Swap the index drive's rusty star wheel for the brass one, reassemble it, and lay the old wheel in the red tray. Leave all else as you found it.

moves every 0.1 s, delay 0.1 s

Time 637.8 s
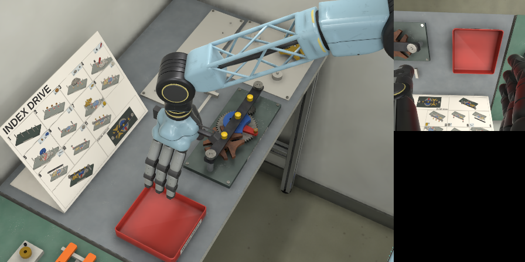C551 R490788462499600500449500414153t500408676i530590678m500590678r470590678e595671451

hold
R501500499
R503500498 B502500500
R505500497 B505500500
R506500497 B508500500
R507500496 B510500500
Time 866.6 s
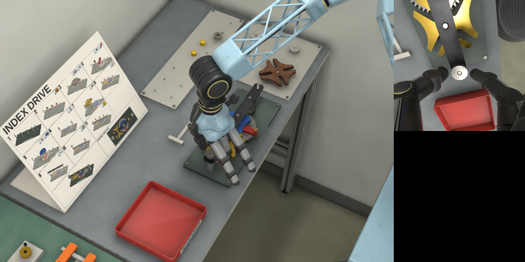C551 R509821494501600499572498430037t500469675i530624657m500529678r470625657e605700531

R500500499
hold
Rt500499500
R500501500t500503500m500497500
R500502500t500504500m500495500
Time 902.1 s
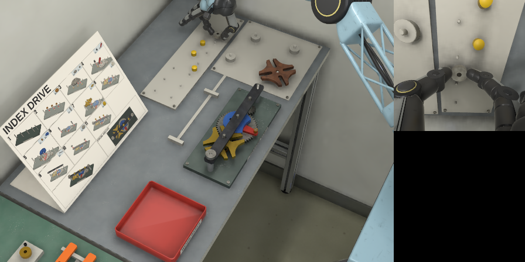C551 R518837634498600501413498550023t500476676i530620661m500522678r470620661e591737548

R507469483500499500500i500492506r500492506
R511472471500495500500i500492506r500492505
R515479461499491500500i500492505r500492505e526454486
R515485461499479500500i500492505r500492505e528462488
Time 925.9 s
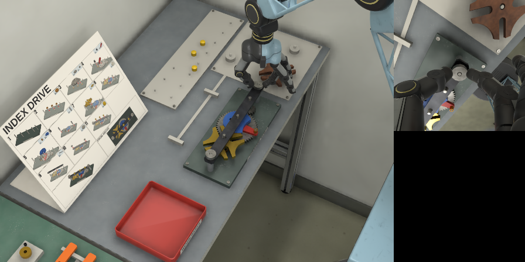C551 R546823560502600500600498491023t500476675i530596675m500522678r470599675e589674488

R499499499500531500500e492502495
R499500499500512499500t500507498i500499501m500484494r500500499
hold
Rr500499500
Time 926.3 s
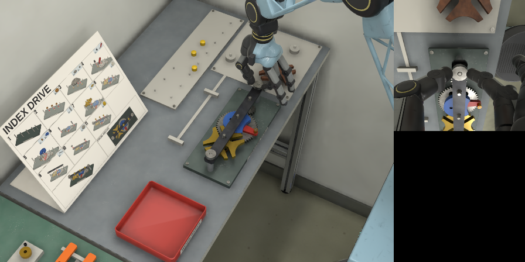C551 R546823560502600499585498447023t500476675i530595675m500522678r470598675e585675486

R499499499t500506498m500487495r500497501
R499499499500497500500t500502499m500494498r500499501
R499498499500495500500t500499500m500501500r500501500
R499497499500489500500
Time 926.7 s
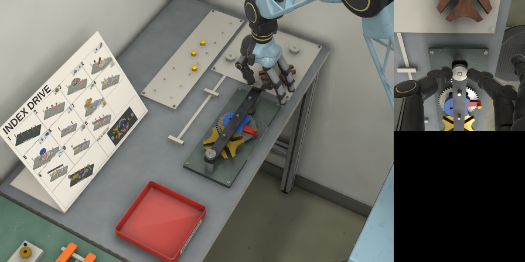C551 R546823560502600499585498448023t500476675i530595676m500523678r470597675e585675486

R500498499500482500500t500499500i500501500
R500498500500471500500t500498500m500500499
R500498500499459500500t500497500m500501500
R500498500499453500500t500495500i500506496m500505499r500506497
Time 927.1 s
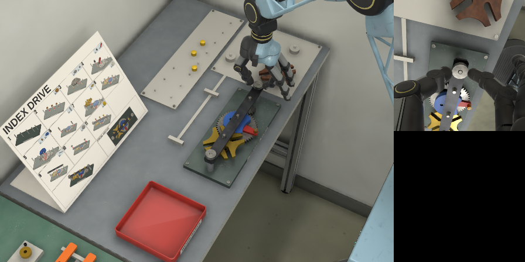C551 R545821560502600500596498473027t500475675i530596676m500525679r470599675e588674486

R500499500500451500500i500516491r500515491e518497511
R501500499500452501500t500497501i500519488m500503500r500516490
R501500500499453501500i500516490r500514490
R500500500499454500500i500513491m500499500r500512491
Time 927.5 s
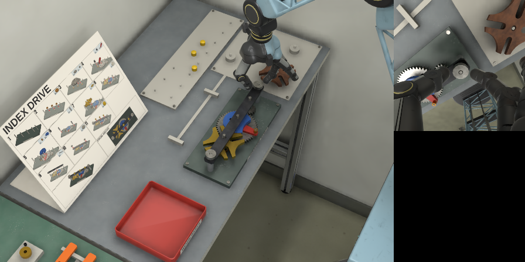C551 R546821560502600501589498545036t500471675i530609668m500529678r470611668e595673491

R500500500500454500500t500499500i500509493r500509492
R500500500500454501500i500506495r500506495
R501500500499454500500r500502498
R501500500499454500500i500505496r500505496e516501513
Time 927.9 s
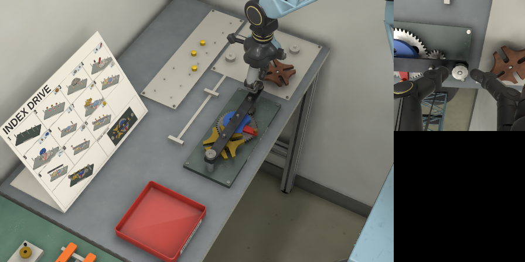C551 R545821560501600502538498592036t500470676i530621661m500529678r470621660e601672495

R500500500500455500500
R501500500500455501500i500503497r500502498
R500500499499454500500
R501500500499454500500e517504515
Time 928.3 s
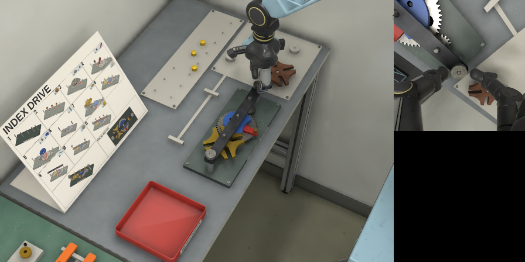C551 R546821560499600502469497595036t500469676i530625657m500529678r470625657e607673500

R500500500499454500500
R501500501499454500500
R500500500500455501500
R500501500500455501500
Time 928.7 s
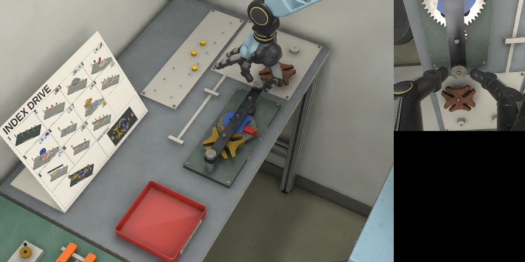C551 R546821560499600501415498552036t500469676i530625657m500529678r470624657e614674506

R500500500499454500500e518508517
R500500501499454500500
R500500501499454500500
R500500500500453500500
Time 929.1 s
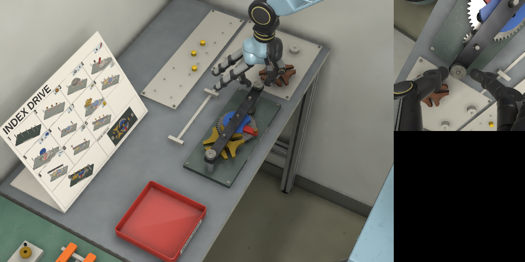C551 R546821560498600500401498484036t500469676i530625657m500529678r470624657e622677512

R500501500500453500500e518511518
R500501500499453500500
R500500501499452500500
R499500500500452500500
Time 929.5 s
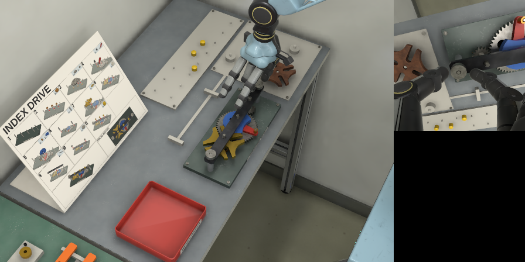C551 R546821560499600498437498423036t500469676i530625657m500529678r470624657e629682520

R500500499500452500500
R500501500499452500500e518517520
R500502500499453500500
R500503500499459500500
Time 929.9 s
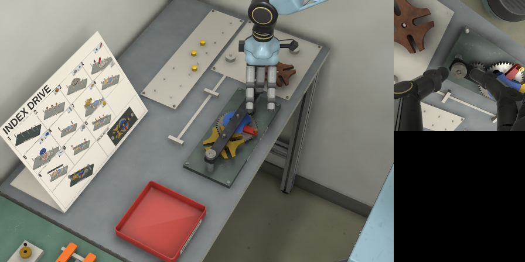C551 R546821560500600498506498400036t500469676i530625657m500529678r470624657e636688528

R499502499500477500500
R500500500500493500500
hold
hold
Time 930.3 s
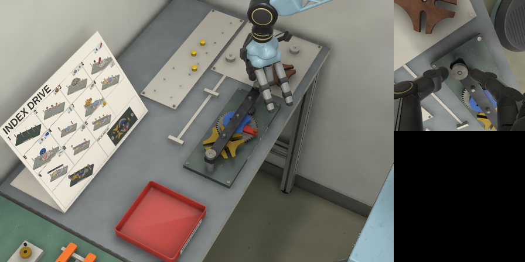C551 R546822560501600498544498410036t500469676i530625657m500529678r470624657e639693532

R500501499t500502500m500498500
R500502499t500505500m500495500
R500502500
Rt500505500m500495500
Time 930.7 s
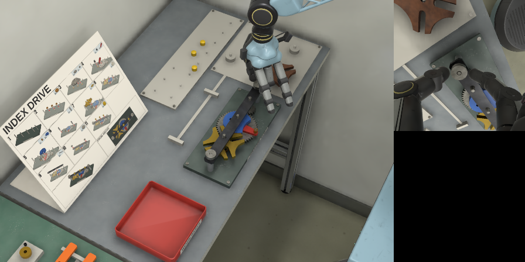C551 R546822560501600498543498410029t500473676i530625657m500525678r470624657e639693532

Rt500505500m500495500
R500500500500504500500t500501500m500499500
R500500500500520500500t500503499i500498502m500494498r500498502
R500500499501538500500t500507498i500493506m500489496r500493506e490488487
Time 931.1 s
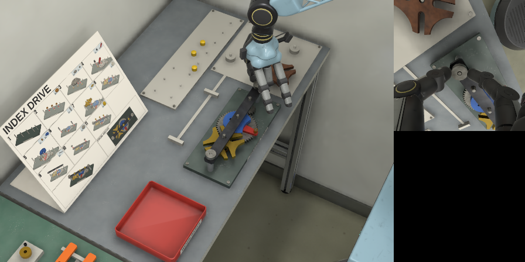C551 R546822560501600498538498407026t500474676i530625657m500524678r470624657e639693532

R500500499501547500500t500509497i500493506m500485495
R500499500500548500500i500492506m500487496r500492506
R500499500500548500500t500511497i500492506m500487496r500492506
R500499500500548500500i500492506r500492506
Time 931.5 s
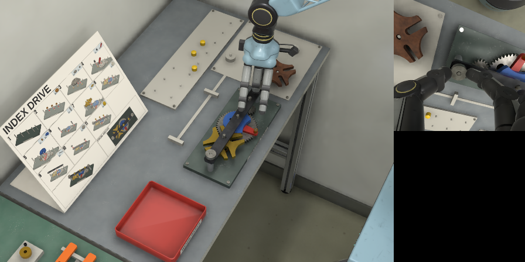C551 R545822560499600498469498405023t500475676i530616664m500521677r470616664e633687525

R501499499501547500500i500492505r500492505
R500499499501547500500i500492505r500492505
R500499499500548500500i500492505r500492505e485490485
R500499499500548500500i500492505r500492505
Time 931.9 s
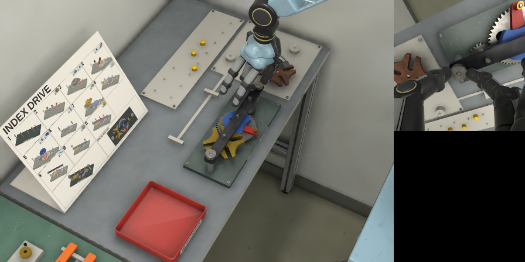C551 R546822560498600499413498450023t500475676i530607670m500521678r470606671e626680517

R500499499500547500500i500492504
R500499498500547499500
R500499498500547499500
R499499498501546500500t500510496i500496502
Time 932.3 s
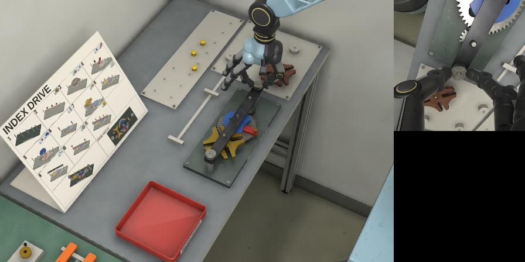C551 R546823560498600500402498521023t500475676i530598675m500521678r470600675e618677510

R499499498501545500500
R499499498500545500500e486496488
R499499498500546500500
R499499499500546500500
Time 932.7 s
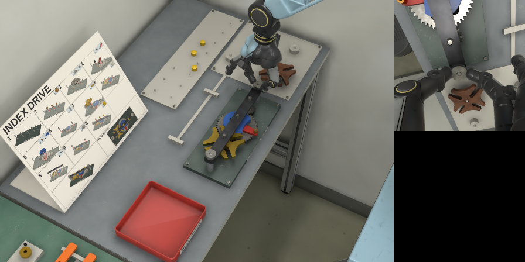C551 R546823560499600502446498584023t500476676i530594677m500521678r470600675e610674503

R498499498500545499500
R498499499500545499500
R498499499500546500500
R498499499501546500500e487499490
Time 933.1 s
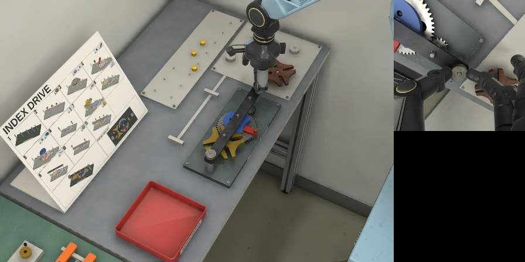C551 R546823560500600502504498600023t500476676i530594677m500521678r470600675e604673498

R498499499501546500500
R498499499500547500500
R498499500500547500500
R498499500500547499500
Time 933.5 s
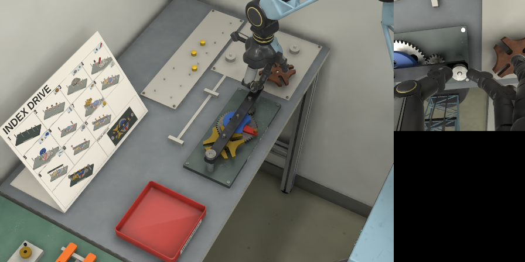C551 R546823560501600501569498572023t500476675i530594677m500522678r470600675e598673494

R498499500500547499500
R498499500500548500500
R499499500501548500500m500484494e487502491
R499499500501547499500
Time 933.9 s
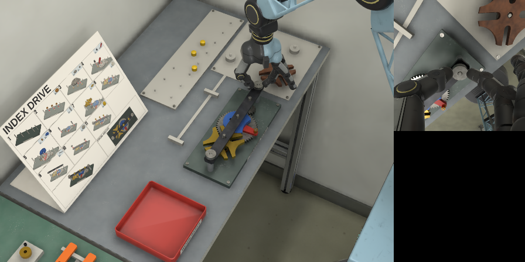C551 R546823560501600500600499507023t500477675i530594677m500523678r470600675e591674489

R499499500500547499500
R499499500500538500500
R499499500500519500500
R499499500500505500500
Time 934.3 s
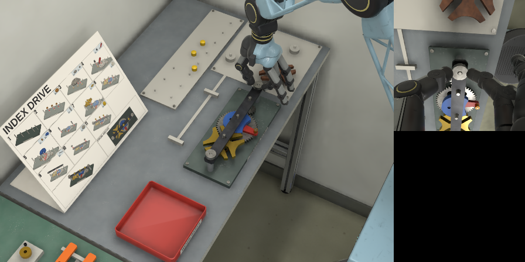C551 R546823560501600499586498449023t500477675i530594677m500523678r470600675e585675485

hold
hold
R499498499500497500500t500504499m500491497
R499497499500494500500t500501500m500499500
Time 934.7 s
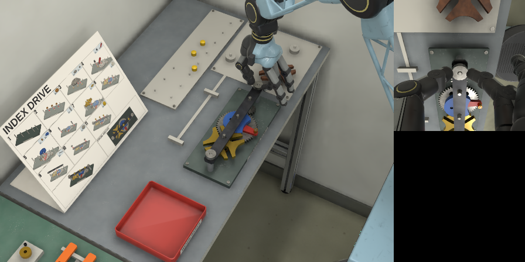C551 R546823560501600499585498448023t500477675i530594677m500523679r470600675e585675485

R499497499500487500500t500499500m500501500
R500498500500480500500
R500498500500468500500t500498500m500500499
R500498500499457500500t500498500m500500499
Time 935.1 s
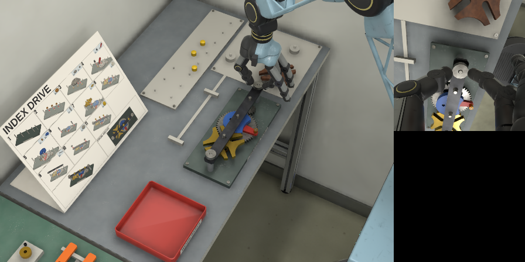C551 R546822560502600500595498469026t500476675i530594677m500525679r470600675e587674486

R501499500499452500500t500495500m500504500e517497511
R501500500500452500500t500495500i500515492m500505499r500512492
R501500500500453500500i500522487m500504500r500518488
R500500499500453500500i500522486m500501500r500519487
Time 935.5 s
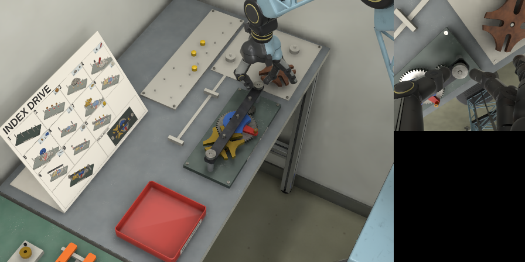C551 R546821560502600501588498548035t500471675i530606670m500529678r470609669e594673490

R500500500500454500500t500498500i500515489r500514490
R500500500499454501500i500510492r500508493e517499512
R500500500499454501500r500505496
R501500501499454500500i500504497
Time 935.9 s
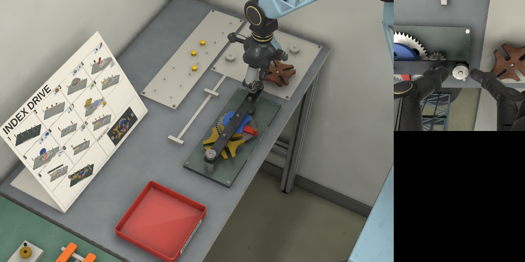C551 R545821560501600502543498590036t500470675i530622659m500529678r470622659e599673494

R500500500500454500500i500502498
R500500499500455500500e517501512
R501500500499455500500
R501500500499454500500i500504496
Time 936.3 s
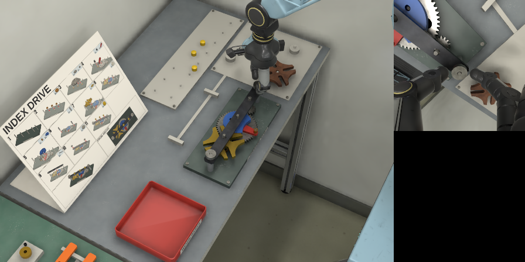C551 R545821560500600502475498597037t500469675i530621660m500529678r470625657e605673498

R500500500499454501500i500505496
R500500500499454501500
R501500501500454500500
R500500500500455500500i500501499
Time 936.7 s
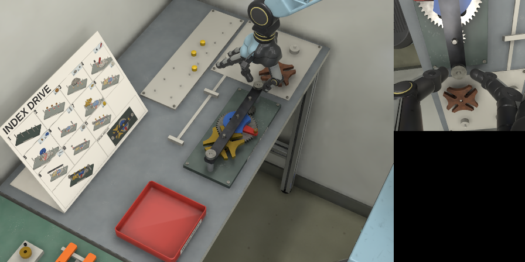C551 R546821560498600501418498557037t500469675i530624658m500529678r470624657e612674504

R500500499499455500500e518506517
R501500501499454500500
R501500501499454500500
R499500499499454501500
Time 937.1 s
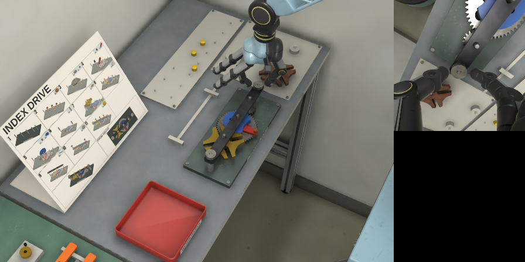C551 R546821560498600500402498481037t500469675i530625657m500529678r470624657e621677512

R499500500500453501500
R500500501500452500500e518512518
R500501500500452500500
R500501500499453500500
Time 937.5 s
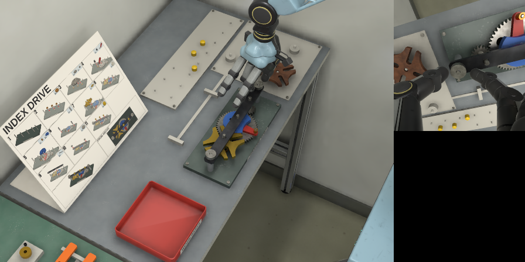C551 R545821560499600499433498426037t500469675i530625657m500529678r470624657e627680518

R500500500499453500500
R499500500500452500500
R500501500500452500500e517517519
R500502500499452500500
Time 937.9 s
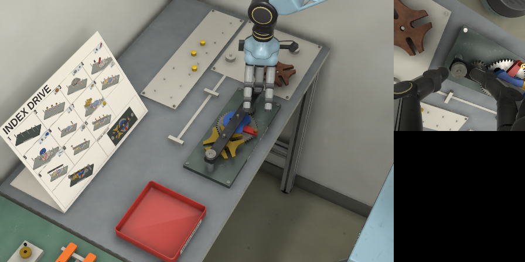C551 R546821560500600498509498400037t500469675i530625657m500529678r470624657e636688527

R500503500499462500500
R500502500500481500500
R500500499
hold
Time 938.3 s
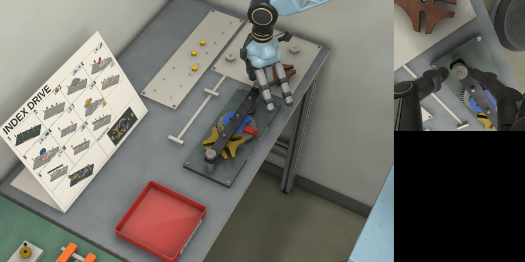C551 R546822560501600498544498410037t500469675i530625657m500529678r470624657e639692531

hold
R500501500t500502501m500496500
R500502500t500504501m500494500
Rt500504500
Rt500506500m500494500
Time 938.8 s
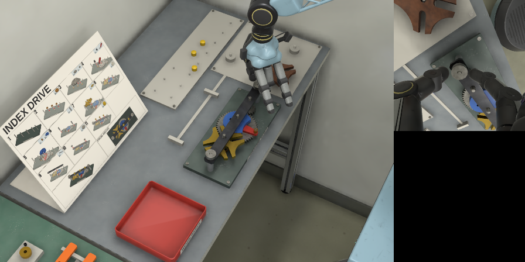C551 R546822560501600498543498410032t500471676i530625657m500526678r470624657e639692531

Rt500506500m500494500
R500500500500501500500m500499500
R500500500500508500500t500503499i500499501m500494498
R500500500500517500500t500508497i500496504m500486495r500497503
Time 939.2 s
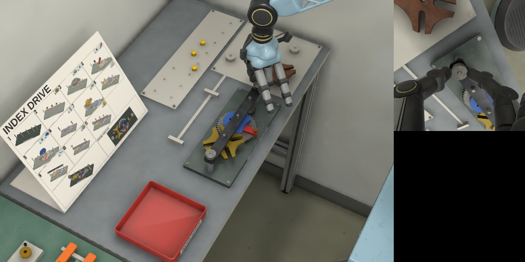C551 R546822560501600498542498409025t500475677i530625657m500523679r470624657e639692531

R500500499500527500500t500512495i500493506m500478491r500493506
R500500499500536500500t500513495i500491507m500478491r500492506
R500500500501543500500t500514495i500491507m500478491r500492506
R500499500501546500500i500494505m500479492r500492506e486486484
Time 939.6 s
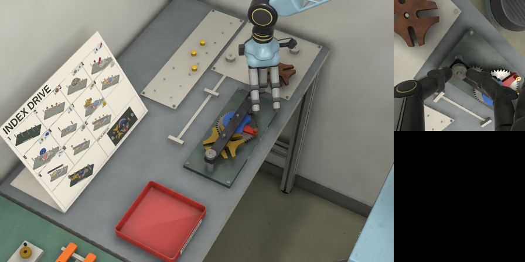C551 R546823560500600498505498400022t500475676i530616664m500521678r470618662e635688527

R500499499500547500500i500497502r500492505
R500499499500548500500r500492505
R500499499500548500500i500498501r500492505
R500499499500548500500i500497502r500492505
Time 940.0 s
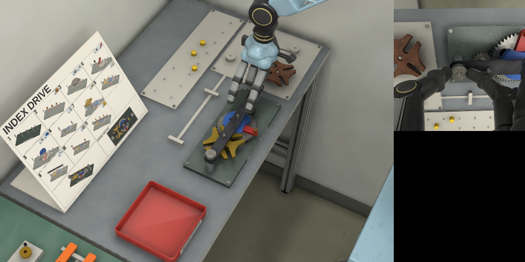C551 R546823560499600498437498422022t500476676i530609670m500521678r470608669e628682520

R500499499500547500500i500496502r500492505
R500499499501547499500e484491484
R500499499501548499500
R500499499500548500500i500496502
